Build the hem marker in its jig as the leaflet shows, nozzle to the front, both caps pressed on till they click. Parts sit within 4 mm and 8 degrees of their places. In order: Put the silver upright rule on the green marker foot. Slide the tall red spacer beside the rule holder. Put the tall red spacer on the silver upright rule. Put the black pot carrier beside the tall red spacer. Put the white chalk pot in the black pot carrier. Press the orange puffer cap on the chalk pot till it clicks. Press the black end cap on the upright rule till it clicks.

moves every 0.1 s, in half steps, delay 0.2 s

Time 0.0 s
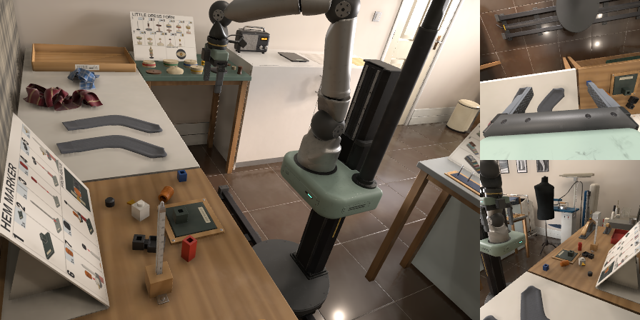C531 R491596532498600499540500408110e578517516

hold
R501500488500496500500
R501502470503492501460
R498502452506480504460
R497502436509466504460
R497502432512456505460
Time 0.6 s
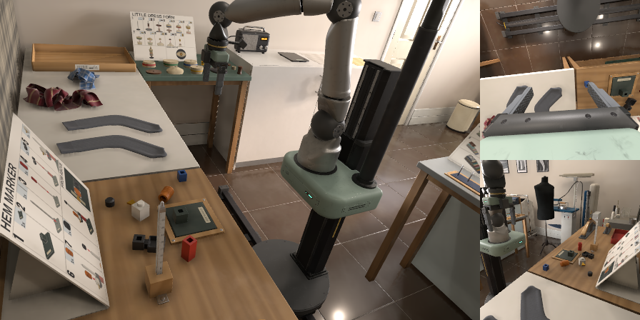C531 R491597526497600501547502412081e580516516

R497502436514450506500
R496502439515450508500
R497502436514450506500
R497502432514450506500
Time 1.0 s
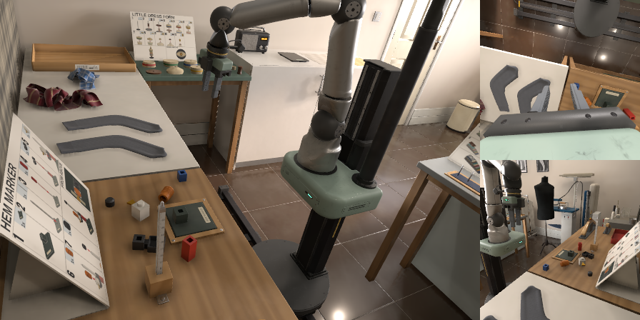C531 R490597511490599510575514435041e583516515

R495502428514450506500
R495500424514448506500
R494502420514448506500
R495502415513450507500
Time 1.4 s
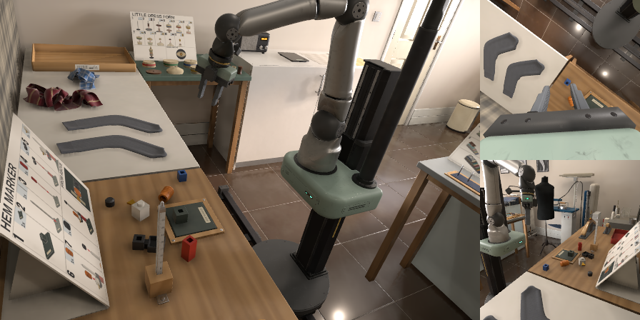C531 R489597495480597515593523471041e584516513

R494500411513450507500
R495500409514450506500
R495502406514450506500
R496500403513450507500
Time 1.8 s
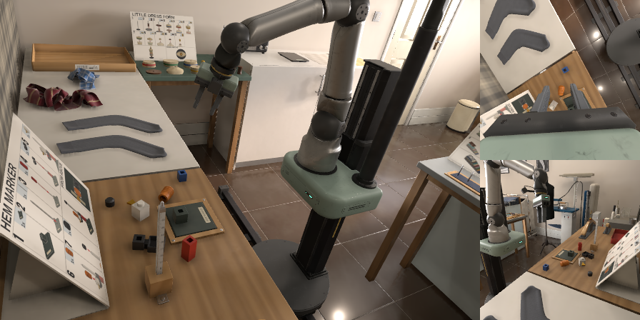C531 R488597475469594516595529512041e582516508

R495500402513450507500
R495502400515448508500
R494502398515448508500
R495500397513450507500
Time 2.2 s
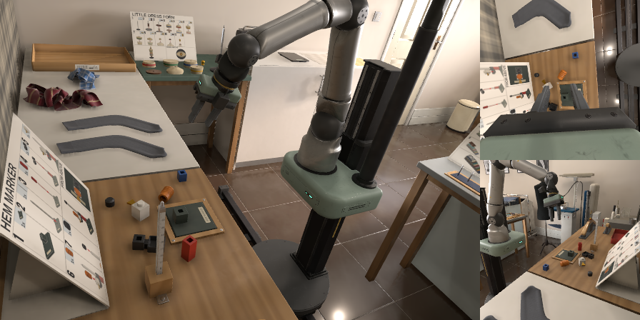C531 R488598453459590512581530551041e580518501

R495500397513450507500
R496500399514450506500
R497500401514450506500
R495500402513448507500
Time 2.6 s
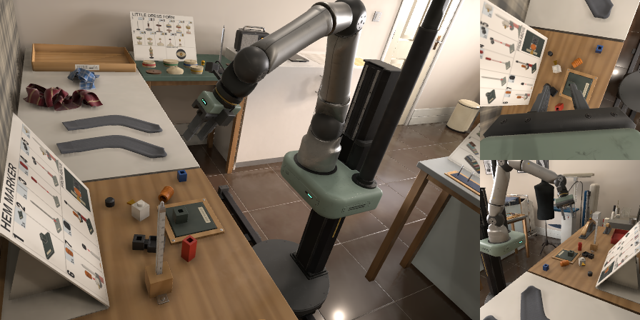C531 R487598430451587504553526580041e576521491

R497500405513448507500
R496500408514450506500
R498502411514450506500
R498502416513450507500
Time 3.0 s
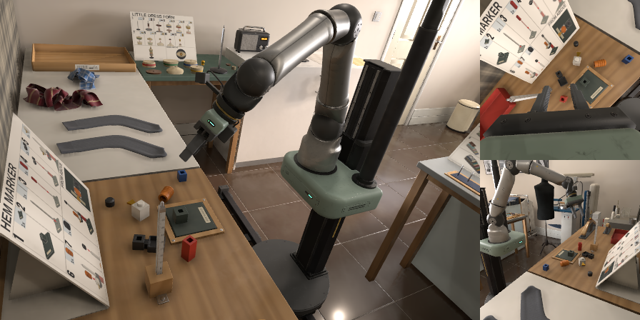C531 R487598409447585493517518597041e571526483

R498500420513448507500
R497502423513450507500
R495506424513452507500
R495508433512458505500
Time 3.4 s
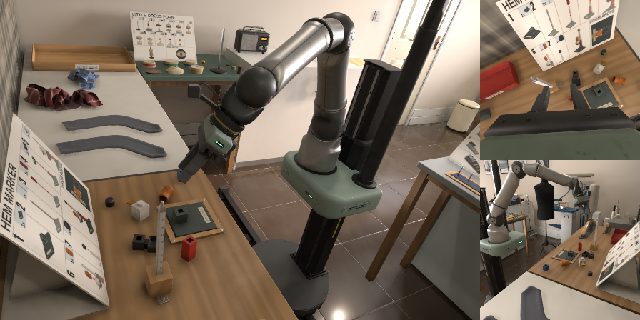C531 R487598391448583481477508597041e566531476

R495510449508470503500
R496508466504482503500
R498506483
hold
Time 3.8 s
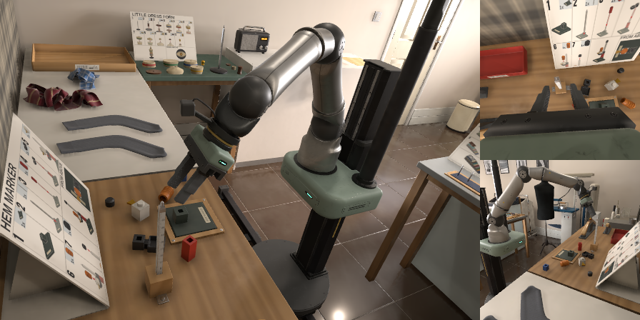C531 R486600379451583475455500589041e561537470

hold
R498500501500500500500
hold
R500500500
hold
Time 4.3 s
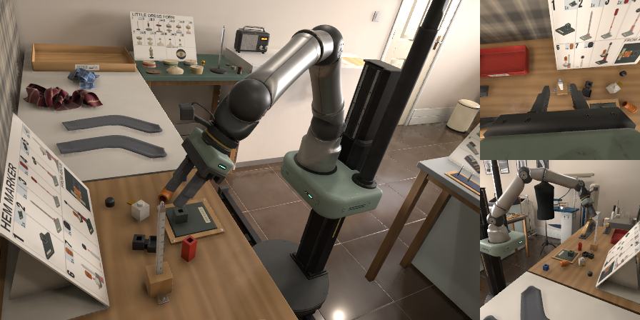C531 R486600378451583475454500589041e560537470

hold
R497502499
R491512496
R485526492
R479536488500502500500
R477538489
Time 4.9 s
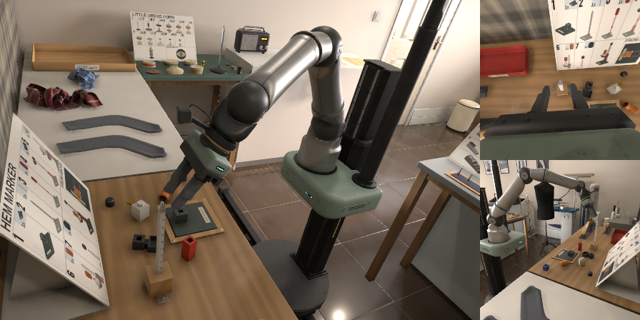C531 R484603377451583475454500589041e559539469

R480532492
R487522496
R494510496
hold
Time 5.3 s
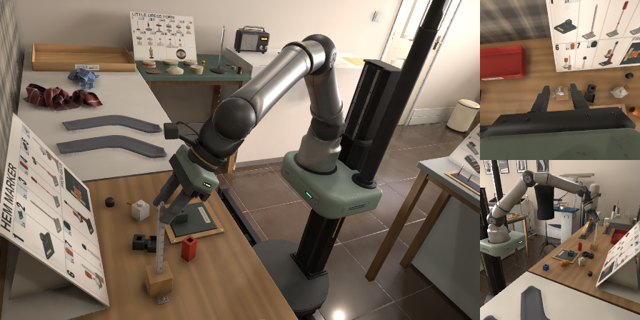C531 R480610376451583475455500589041e556543465

hold
R500500500500500500460
hold
hold
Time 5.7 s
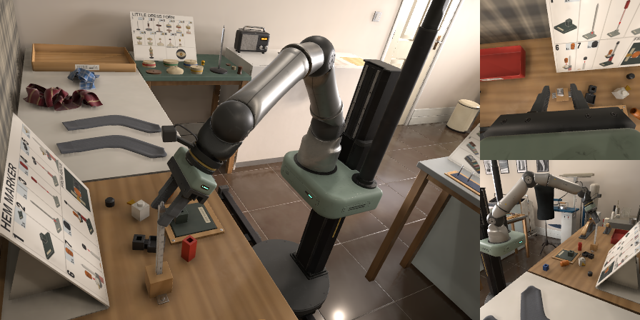C531 R479610375450583475455500589026e556543465

hold
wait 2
R500486500
R500470500
R500452500
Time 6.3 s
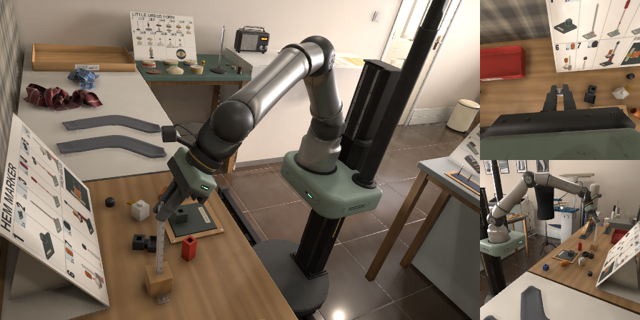C531 R479610375450583475455500589011e556543465

R500442500
R500438500
R499442503
R500456518
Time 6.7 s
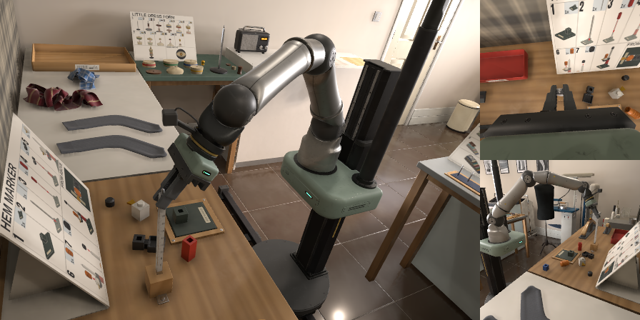C531 R479599375451583475455500589011e556542466

R501474538
R502488566
R502500589
R505506603
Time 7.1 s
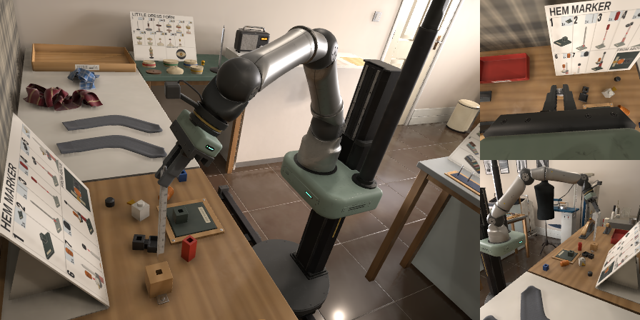C531 R479591381450583475455500589011e559535474

R505510605
R508510606
R510510605
R511508602
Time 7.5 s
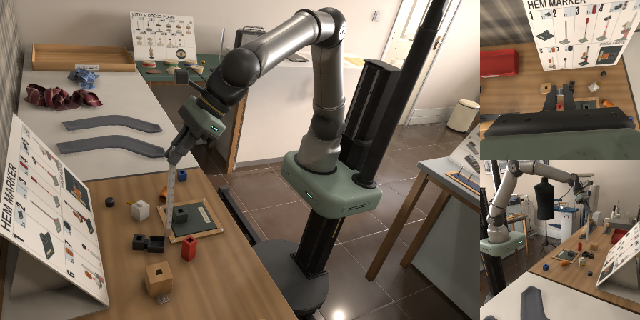C531 R480593404450583475455500589011e566525490

R512508595
R510510573
R506514548
R504514525
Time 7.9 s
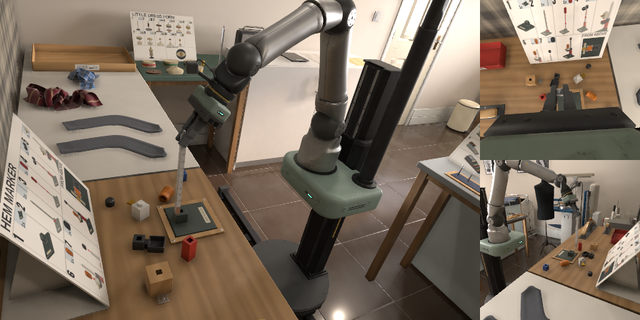C531 R482595425450583475455500589011e574519502

R500508509500498500500
R498502501
R500502500
hold
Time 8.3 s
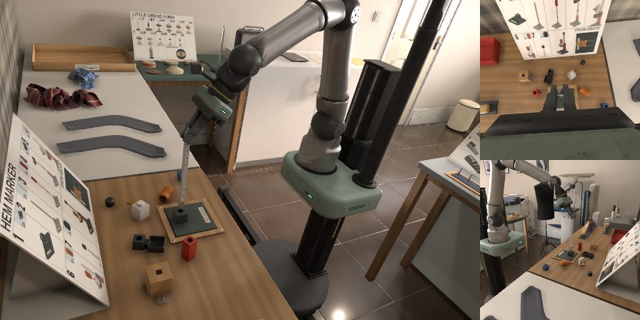C531 R483597430451583474454500589011e575519503

hold
hold
R500504500
R499510498
R499514498
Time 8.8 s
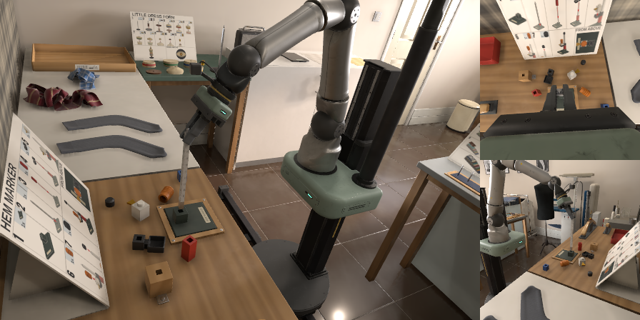C531 R483597430450583474454500589011e575519503

R500514500
R500516500
R500518500
R500522500
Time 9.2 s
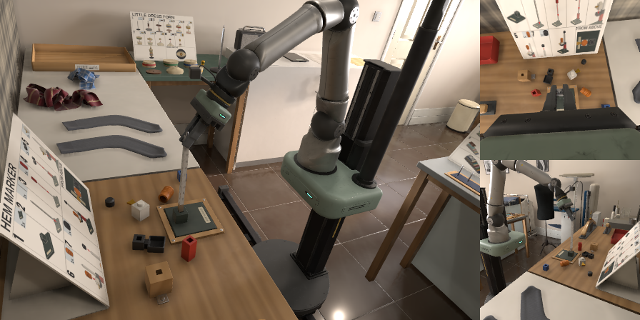C531 R482600430450583474454500589011e574519502

R502524499
R502524499
R500520500
R498512501
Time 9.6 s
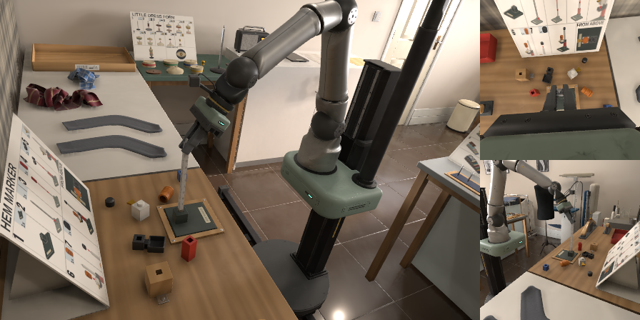C531 R483606430451583474454500589011e572520501

hold
R501504502
hold
R500504500501500497518
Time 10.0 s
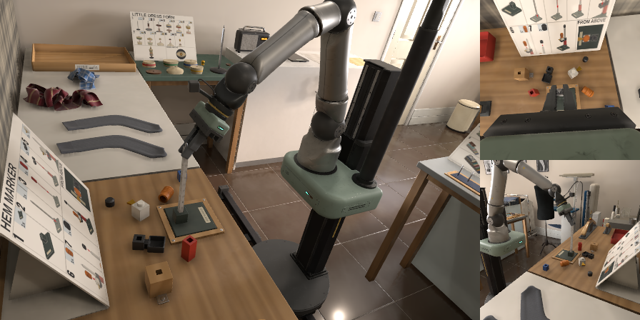C531 R483607430450583474454500589011e572520500

hold
R500502500500500500500
hold
hold
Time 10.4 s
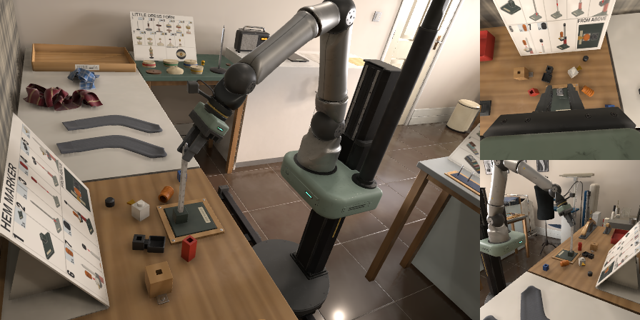C531 R483608430451583474454500589029e572520500

hold
hold
hold
hold
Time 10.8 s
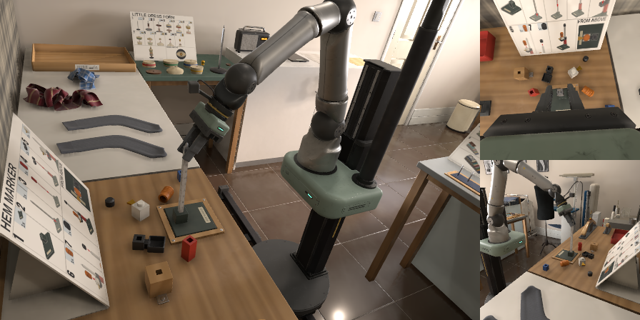C531 R483608430451583474454500589029e572520500

R510484506
R519468511
R527458513
R528462511500502500525
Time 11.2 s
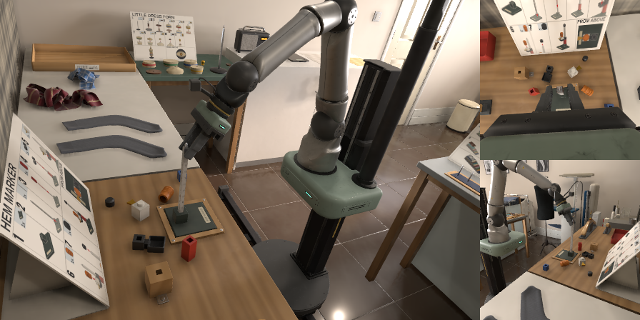C531 R485604431451583474454500589029e575519502

R526482503501512502500
R525512492502522504500
R521542476501532506500
R520558468502542508500
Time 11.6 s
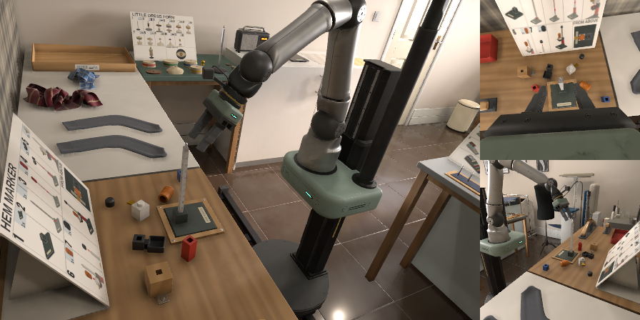C531 R491601432448583479462499592054e580517504

R519568453500546509500
R519576444500548509500
R516580438500546509500
R512578436500544509500
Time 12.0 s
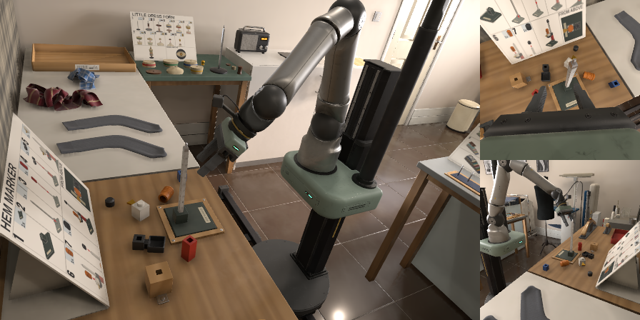C531 R495616422439579499495497600054e575523487

R513576433500544509500
R513576433500544509500
R512574436503546510500
R510568439503548510500
